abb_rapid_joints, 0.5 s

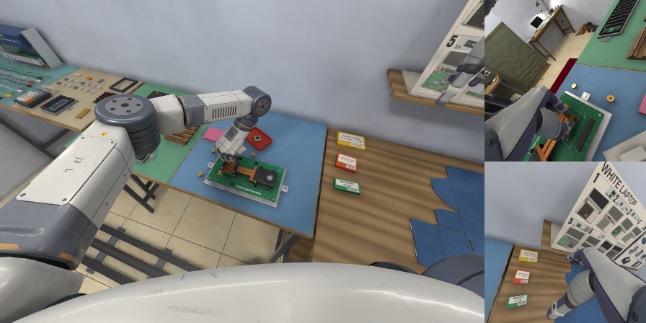R joints 139 82 -102 120 -105 114 -103, 407 -450 367, 0 0 -100, 62 -79 0, 96, tips 15 -12 123, 21 106 124, 4 106 125, -13 107 122, -28 104 102. L joints 84 -3 -101 61 96 -115 -170, 508 10 60, -1 0 -100, 57 -82 -1, 0, tips 13 -36 123, 16 -57 126, 7 -45 63, -10 -43 56, -22 -42 51. Torso joints 681. Base. Head -5 54. Camera 120 -7 564, 59 -5 -81, -9 -100 0
T_ROB_R: MoveAbsJ [138.6,81.9,-102.3,120.2,-105.5,114.3,-102.8], vmax, fine, tool0;
T_ROB_R: g_MoveTo 96.0;
T_ROB_R: Set_thumb [15.0,-12.0,123.1];
T_ROB_R: Set_index [21.1,105.6,124.2];
T_ROB_R: Set_middle [4.0,106.3,125.3];
T_ROB_R: Set_ring [-12.5,106.7,121.6];
T_ROB_R: Set_little [-28.1,104.4,102.2];
T_ROB_L: MoveAbsJ [83.7,-2.7,-100.9,61.0,96.3,-114.6,-170.4], vmax, fine, tool0;
T_ROB_L: g_MoveTo 0.0;
T_ROB_L: Set_thumb [13.2,-36.2,123.4];
T_ROB_L: Set_index [15.9,-56.9,125.7];
T_ROB_L: Set_middle [6.8,-44.7,63.3];
T_ROB_L: Set_ring [-10.0,-43.3,56.1];
T_ROB_L: Set_little [-22.4,-41.6,51.1];
Set_torso [681.3];
Set_base [0.0,0.0,0.0];
Set_head [-5.1,53.9];

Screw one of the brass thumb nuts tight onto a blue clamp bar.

T_ROB_R: MoveAbsJ [138.5,81.8,-102.3,120.1,-105.5,114.3,-102.8], vmax, fine, tool0;
T_ROB_L: MoveAbsJ [84.0,-2.6,-101.3,60.7,95.5,-114.4,-171.1], vmax, fine, tool0;
T_ROB_L: g_MoveTo 9.2;
T_ROB_L: Set_thumb [15.3,-30.8,124.1];
T_ROB_L: Set_index [14.4,-64.5,125.5];
T_ROB_L: Set_middle [6.8,-44.6,64.3];
T_ROB_L: Set_ring [-10.1,-43.2,56.5];
T_ROB_L: Set_little [-22.2,-41.7,52.3];
Set_base [0.2,0.3,0.0];
